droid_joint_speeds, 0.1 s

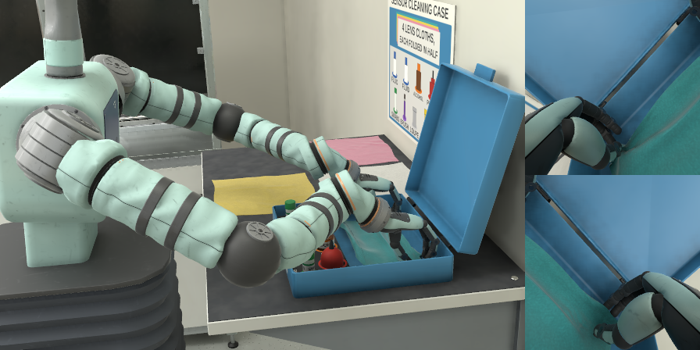R joints 59 33 -58 84 34 -74 89, 635 -97 26, 27 0 -96, 96 1 27, 20, tips 12 23 104, 18 55 106, 3 56 105. L joints 62 34 -62 84 35 -74 93, 634 94 25, 28 0 -96, -96 0 -28, 3, tips 8 -36 101, 18 -56 105, 4 -47 102. Torso joints 258. Base. Camera 281 -1127 591, 7 94 -34, 99 -10 -7

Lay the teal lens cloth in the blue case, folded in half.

[0.02, 0.03, 0.04, 0.07, 0.07, -0.08, -0.01, 0.76, 0.000, 0.000, 0.000, 0.000, 0.000, 0.000, 0.000, 0.000, 0.000, 0.02, 0.02, 0.03, 0.05, 0.06, -0.07, -0.01, 0.60, 0.010, 0.024, 0.001, 0.000, 0.000, 0.000, -0.005, -0.015, 0.004, 0.000, 0.000, 0.000, 0.00]
